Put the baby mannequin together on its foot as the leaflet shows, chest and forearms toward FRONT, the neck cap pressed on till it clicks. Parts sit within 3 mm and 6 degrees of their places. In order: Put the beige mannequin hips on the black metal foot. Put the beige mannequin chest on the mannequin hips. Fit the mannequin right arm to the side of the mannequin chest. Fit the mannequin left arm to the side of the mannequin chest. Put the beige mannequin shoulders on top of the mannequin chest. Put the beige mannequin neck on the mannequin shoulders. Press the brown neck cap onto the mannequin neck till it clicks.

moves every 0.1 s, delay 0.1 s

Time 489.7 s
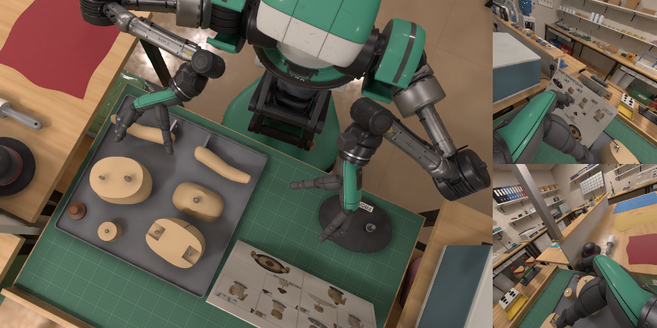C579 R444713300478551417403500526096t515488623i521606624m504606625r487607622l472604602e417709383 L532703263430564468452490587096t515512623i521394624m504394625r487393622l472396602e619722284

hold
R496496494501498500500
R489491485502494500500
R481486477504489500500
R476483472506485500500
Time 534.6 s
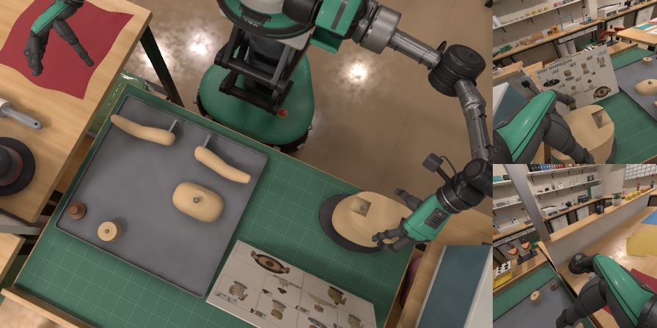C579 R398708343513567427401500483096t515488623i521606624m504606625r487607622l472604602e391718451 L580727261468593516544500590096t515512623i523397625m506393625r490459579l478460579e624723347

Ll501501482
Lr500500494l501499494
L499499501t500497501i500501501m500504501
L490496504499501498500t500492501i500507500m500509500l500500498
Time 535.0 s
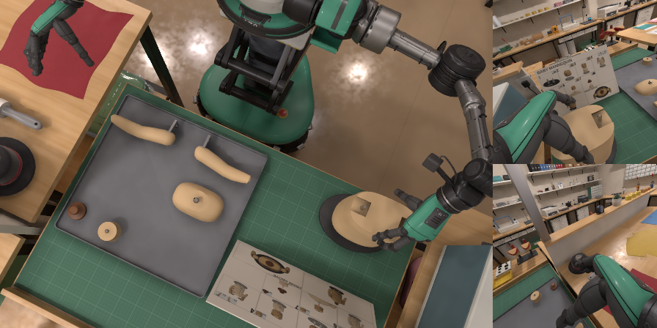C579 R398708343513567427401500483096t515488623i521606624m504606625r487607622l472604602e391718451 L579727261468593516544500590096t515512623i523397625m506394625r490460567l479461560e624723347

L479494507498501497500t500488501i500511500m500513500
L465500512497502495500t500489501i500511500m500512500
L455509516497503493500t500488500i500511500m500513500
L450516519496503492500t500488500i500510500m500512500
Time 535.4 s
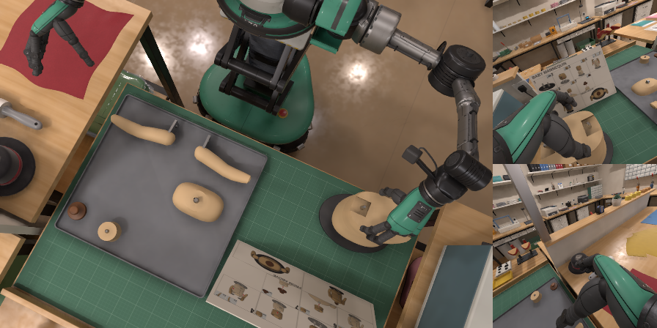C579 R398708343513567427401500483096t515488623i521606624m504606625r487607622l472604602e391718451 L567728266475596513546500589074t515499625i523410626m506409625r490460566l478461560e624723346

L449519520496503492500t500496500i500501500m500501500
L450521520497503492500t501485500i500507500m500506500r500499498l501500498
L451521519497503493500t500497500i500502500m500502500r500500499l501500500
L451523519497503493500t501492500i500505500m500505500
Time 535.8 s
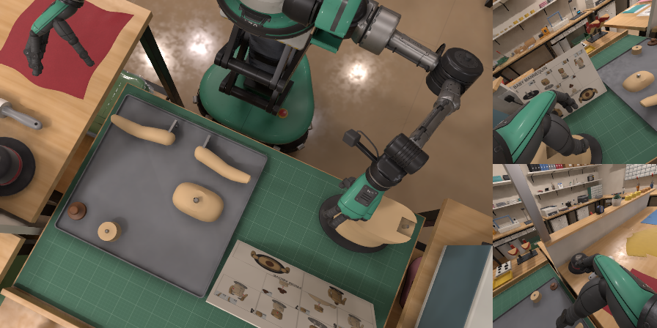C579 R398708343513567427401500483096t515488623i521606624m504606625r487607622l472604602e391718451 L547736274487599509549499587053t515486625i523418626m506417625r490460565l479461559e622724343

L452524519497503493500t500503500i501500500m500501500r500500501l500500501
L453525520497503493500
L454526520497503493500i500499500m500499500e482504479
L454527519496503493500
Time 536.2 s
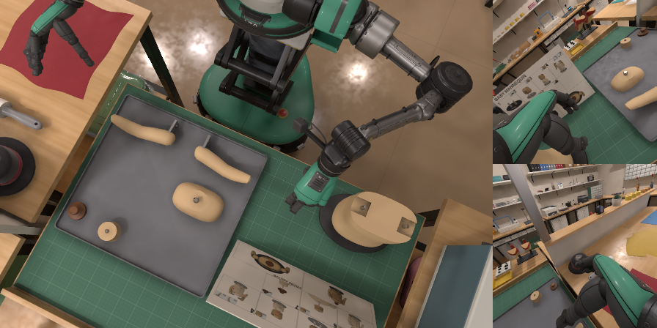C579 R398708343513567427401500483096t515488623i521606624m504606625r487607622l472604602e391718451 L528747281497600505553497585055t515488625i524418626m506418625r490460566l479461559e615726335

L454527519496503493500
L454529520497502494500
L455530520497502494500
L456531519497502493500
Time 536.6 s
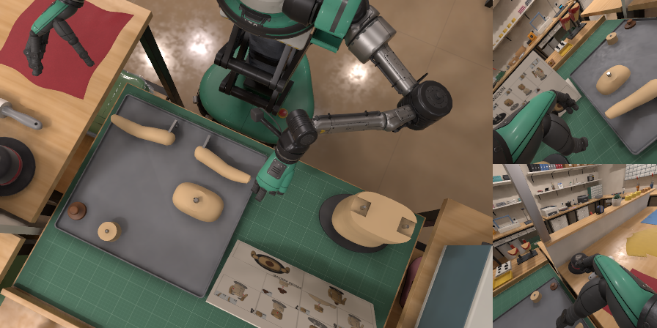C579 R398708343513567427401500483096t515488623i521606624m504606625r487607622l472604602e391718451 L510758289507600500555496583056t515488625i524418626m506417625r490460566l479461560e602730324

L457531519497503493500e459509478
L457531520497503494500e457509481
L458531520497503494500e455510484
L463529517497502495500e458511488
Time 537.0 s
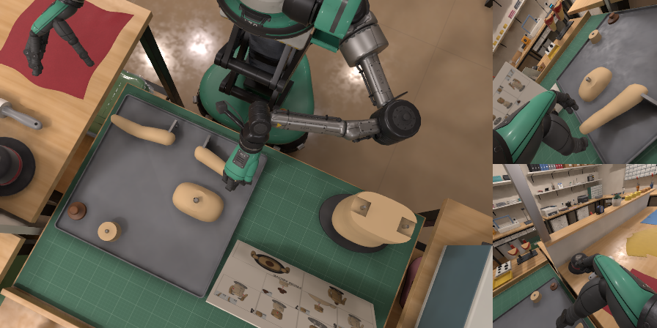C579 R398708343513567427401500483096t515488623i521606624m504606625r487607622l472604602e391718451 L492771297516599495558494581056t515488625i524418626m506417625r490460566l479461560e584735316

L470524514498501496500
L479517510498501497500
L486511507499501498500
L493506504
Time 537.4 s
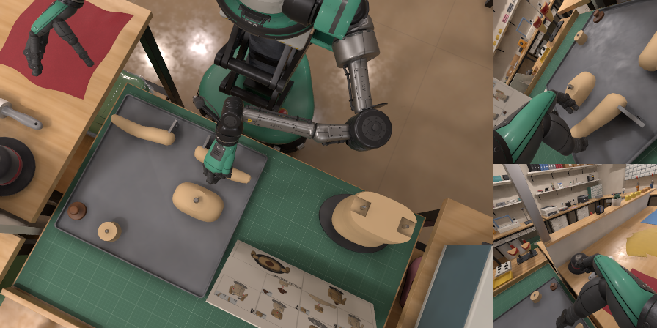C579 R398708343513567427401500483096t515488623i521606624m504606625r487607622l472604602e391718451 L483779301521597493559493581056t515488625i524418626m506417625r490460566l479461560e572738314

hold
hold
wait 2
L500505501
L500510501499500499500
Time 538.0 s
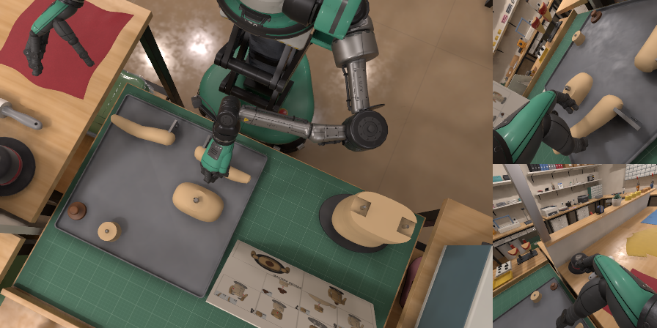C579 R398708343513567427401500483096t515488623i521606624m504606625r487607622l472604602e391718451 L482780301521597493559493581056t515488625i524418626m506417625r490460566l479461560e572738314

L501516500
L501519500
L502519500
L502516500
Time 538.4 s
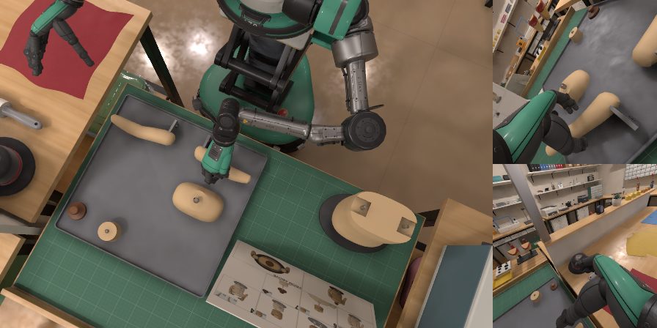C579 R398708343513567427401500483096t515488623i521606624m504606625r487607622l472604602e391718451 L482786301522597492559493581056t515488625i524418626m506417625r490460566l479461560e572741314

L502513500
L501509500
L500504500
hold
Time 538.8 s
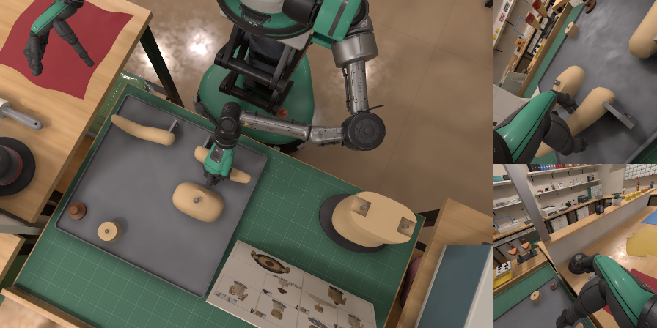C579 R398708343513567427401500483096t515488623i521606624m504606625r487607622l472604602e391718451 L483791301522597492559493581056t515488625i524418626m506417625r490460566l479461560e572743315

hold
Lt500497500i500502500m500503500
Lt500495500i500505500m500505500
hold
Lt500496500i500505500m500505500
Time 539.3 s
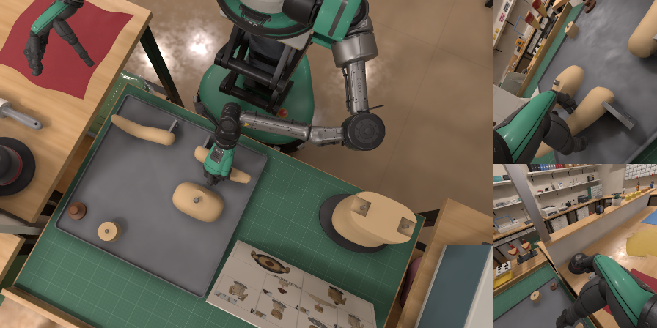C579 R398708343513567427401500483096t515488623i521606624m504606625r487607622l472604602e391718451 L483792301522597492559493581052t515486625i523420626m506420625r490460566l479461560e572743315

Lt500496500i500505500m500505500
Lt500496500i500505500m500505500
Lt500496500i500506500m500505500
Lt500495500i500506500m500505500
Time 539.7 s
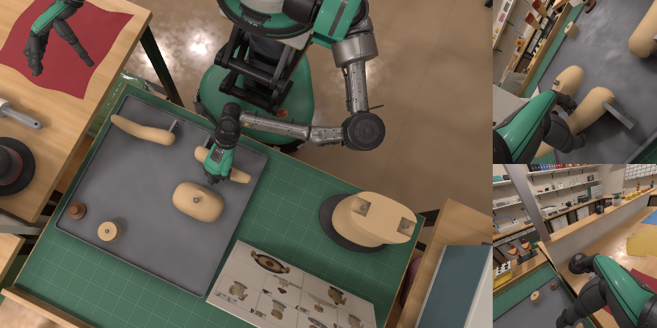C579 R398708343513567427401500483096t515488623i521606624m504606625r487607622l472604602e391718451 L483792301522597492559493581039t515481625i524427626m506427625r490460566l479461560e572743315

Lt500495500i500506500m500505500
Lt500500499i500501500m500505500
Lt500494499i500504499m500502500
Lt501480495i499510497m500507497r500500498l500500498
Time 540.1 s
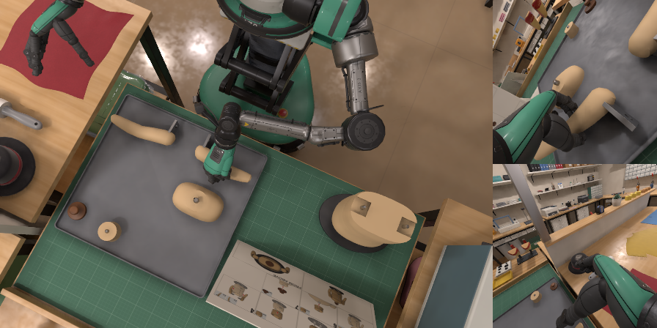C579 R398708343513567427401500483096t515488623i521606624m504606625r487607622l472604602e391718451 L483792301522597492559493581034t515479625i524430626m506431625r490460566l479461560e572743315

Lt503467490i498516495m500512495r500500497l501500497
Lt503464488i498518495m500515494
Lr500500497l501499497
L500499500m499515494r500500497
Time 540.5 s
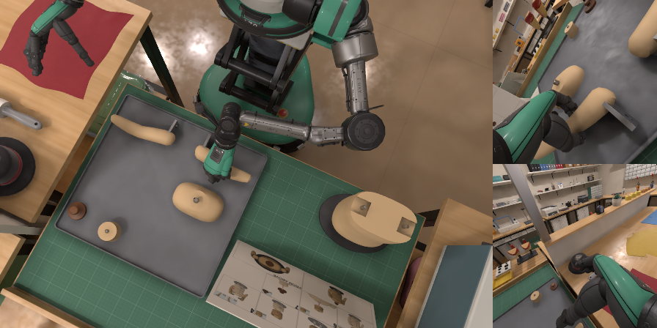C579 R398708343513567427401500483096t515488623i521606624m504606625r487607622l472604602e391718451 L483792301522597492559493581031t515477624i524431625m506432625r490460564l479461557e572743315

L500495500t504466487i497518494l500500498
L500489500r500500497l500500498
L500480500e500489497
L501474500r500499497l500499498
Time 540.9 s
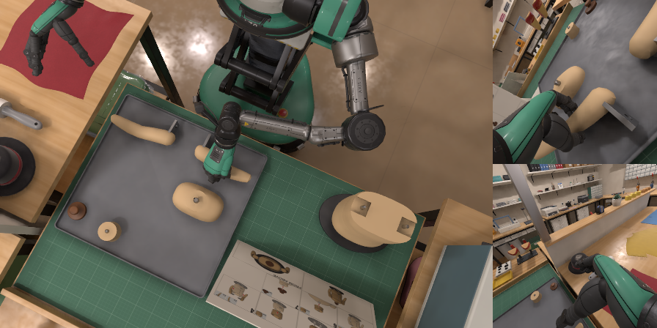C579 R398708343513567427401500483096t515488623i521606624m504606625r487607622l472604602e391718451 L483790301522597492559493581030t515476624i523431626m506432625r490460561l479460554e572743315

L501474500501500500500
L500479500
L500487499r500499498l500499498
hold
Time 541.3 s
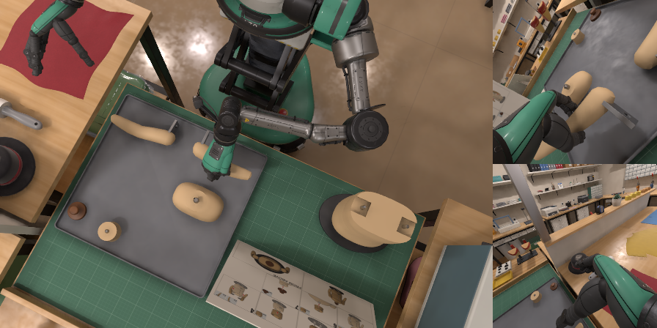C579 R398708343513567427401500483096t515488623i521606624m504606625r487607622l472604602e391718451 L483780301522597493559493581030t515476624i523431626m506432625r490459558l478459552e572738313

L500499500
Lr500499499
L501498500
L504490497500497503500
L509480494501493506500
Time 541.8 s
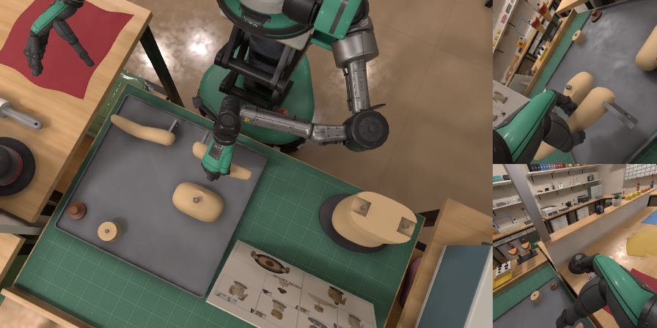C579 R398708343513567427401500483096t515488623i521606624m504606625r487607622l472604602e391719451 L483779301522597493559493581030t515476624i523431626m506432625r490458556l478459551e573737314

L519468491502489509500
L528460489502486511500
L538458489502485511500e539485510
L543460492501485511500e544485514
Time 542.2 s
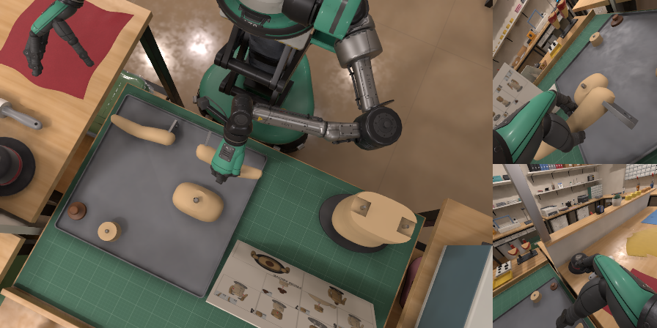C579 R398708343513567427401500483096t515488623i521606624m504606625r487607622l472604602e391718451 L491765297509600497545498589030t515476624i523431626m506432625r490458556l478459551e585733316

L547463494500485511500e547487519
L550467496500485510500e548489524
L552469497499486510500
L553472498498487509500
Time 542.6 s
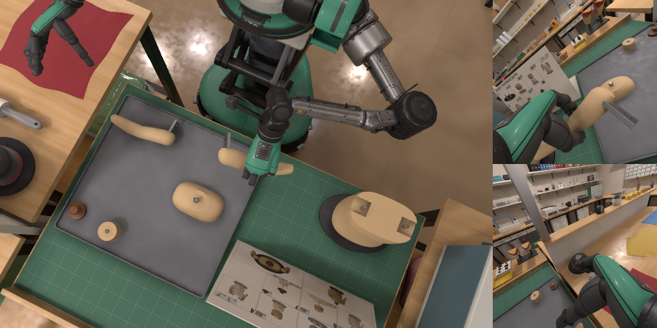C579 R398708343513567427401500483096t515488623i521606624m504606625r487607622l472604602e391718451 L510751295494600498525504597030t515476624i523431626m506432625r490458556l478459551e605728326

L555475499498488508500
L556477499498488508500
L556479499497488509500
L557481499496488509500
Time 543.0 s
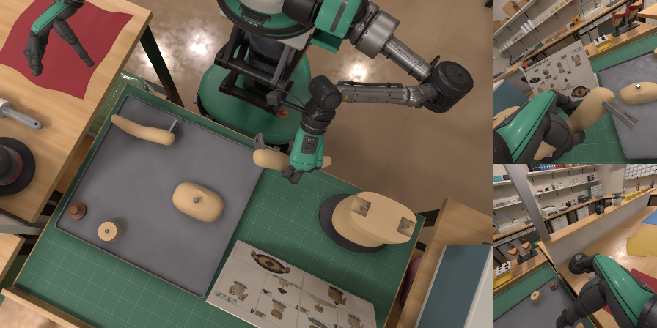C579 R398708343513567427401500483096t515488623i521606624m504606625r487607622l472604602e391718451 L532741294482598492507509599030t515476624i523431626m506432625r490458556l478459551e624723347

L558482498496488508500e532491570
L558484498496488508500e522494569
L558486497495488509500e515500569
L558488496494489509500e509505566
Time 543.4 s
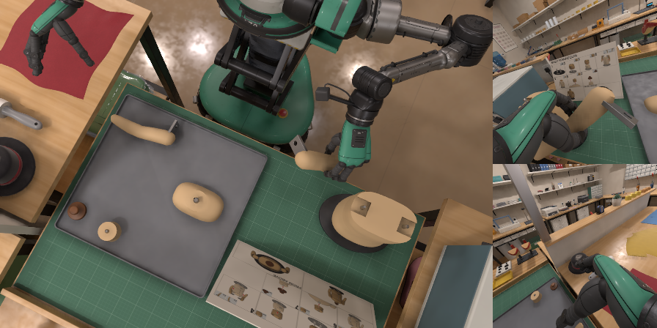C579 R398708343513567427401500483096t515488623i521606624m504606625r487607622l472604602e391718451 L555734293472594482489515598030t515476624i523431626m506432625r490458556l478459551e634721376

L558490495493489509500
L558491493492488510500
L558494490492488510500
L557496487491488511500e495514534
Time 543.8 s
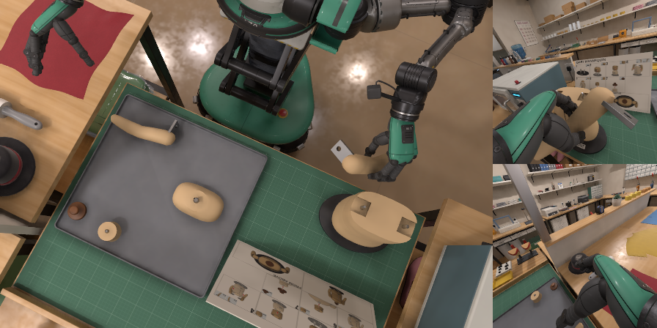C579 R398708343513567427401500483096t515488623i521606624m504606625r487607622l472604602e391718451 L579730290463587467471522593030t515476624i523431626m506432625r490458556l478459551e634724398

L554500484490488512500e495515525
L549503480489488512500e496514516
L542506476488489512500e498513508
L535509472488489513500e500513498
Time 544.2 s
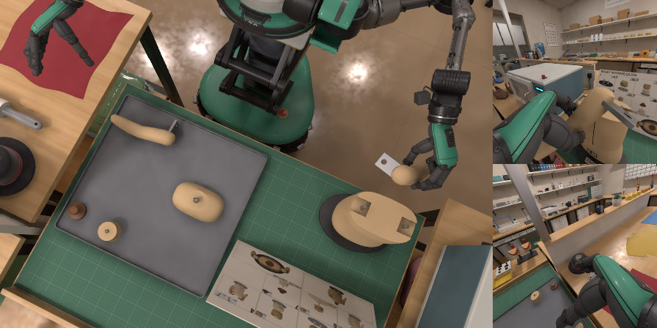C579 R398708343513567427401500483096t515488623i521606624m504606625r487607622l472604602e391719451 L600730282456574449452528583030t515476624i523431625m506432625r490458556l478459551e632730405

L527512468488490513500e502515491
L518516464487491513500e502521480
L508519459487492514500e502530471
L500520457487492514500
